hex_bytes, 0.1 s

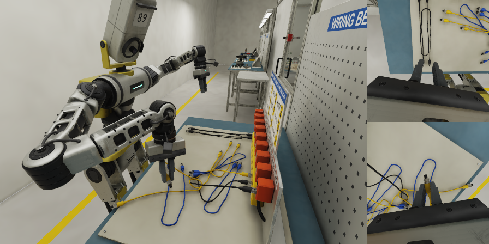R -47 398 518, 5 99 -10, -91 1 -41, 14. L 116 268 1119, 17 98 -9, -49 0 -87, 24. Base. Camera 530, 0 38 92, 100 0 0

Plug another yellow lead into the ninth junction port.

8936BF7A78428946A4FF9800800800800800800C75800800800
